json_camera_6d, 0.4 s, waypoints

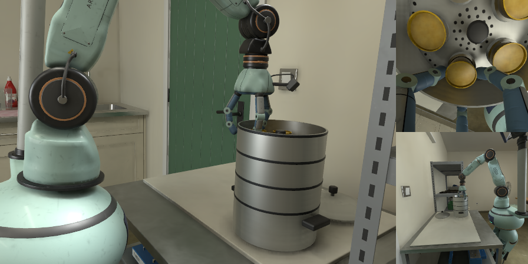R 131 -4 753, -3 98 19, -77 10 -63, 54, tips 0 -34 147, 25 16 148, -36 21 147. Base. Camera 394, 3 -98 -19
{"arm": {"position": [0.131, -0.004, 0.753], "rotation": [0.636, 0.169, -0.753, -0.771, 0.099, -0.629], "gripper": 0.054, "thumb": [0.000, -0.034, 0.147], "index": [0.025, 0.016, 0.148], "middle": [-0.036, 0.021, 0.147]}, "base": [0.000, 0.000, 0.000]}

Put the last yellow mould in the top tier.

{"arm": {"position": [0.130, 0.000, 0.754], "rotation": [0.636, 0.169, -0.753, -0.771, 0.100, -0.628], "gripper": 0.039, "thumb": [0.000, -0.032, 0.146], "index": [0.023, 0.013, 0.147], "middle": [-0.036, 0.021, 0.147]}, "base": [0.000, 0.000, 0.000]}
